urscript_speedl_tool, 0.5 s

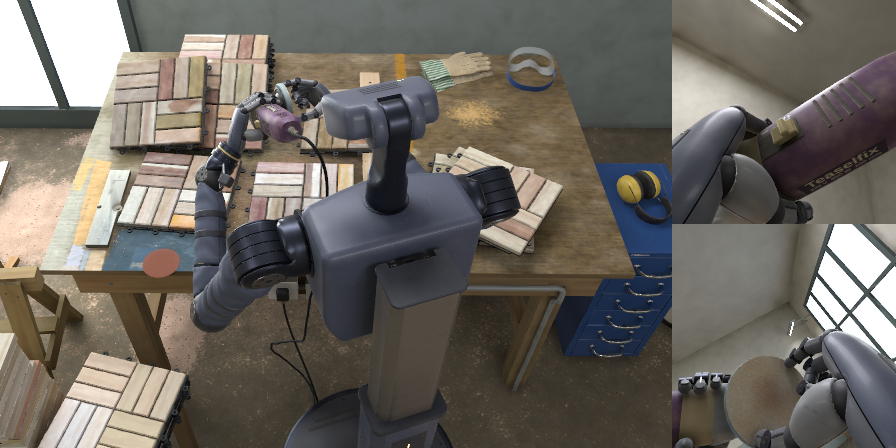R -104 1000 1277, -85 -14 -51, -36 -56 75, 48, tips 15 4 125, 15 92 125, 6 44 75, -10 40 66, -21 39 59. L -125 954 1186, 92 -10 38, 24 91 -35, 43, tips 16 -8 125, 20 -67 124, 4 -63 125, -13 -68 122, -28 -79 109. Base. Camera 1380, 0 75 66, 100 -1 0

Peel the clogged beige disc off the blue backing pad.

speedl(in_tool([0.000, 0.000, 0.000, 0.00, 0.00, 0.00]), a=5) # right
rq_move(254) # right
set_thumb([0.004, 0.060, -0.010]) # right
set_index([0.005, -0.062, -0.011]) # right
set_middle([0.000, 0.000, -0.008]) # right
set_ring([0.000, 0.000, -0.010]) # right
set_little([0.002, 0.002, -0.008]) # right
speedl(in_tool([0.000, 0.000, 0.000, 0.00, 0.00, 0.00]), a=5) # left
rq_move(182) # left
set_thumb([0.000, 0.000, 0.000]) # left
set_index([0.000, 0.000, 0.000]) # left
set_middle([0.000, 0.000, 0.000]) # left
set_ring([0.000, 0.000, 0.000]) # left
set_little([0.000, 0.000, 0.000]) # left
set_base([0.000, 0.000, 0.000])
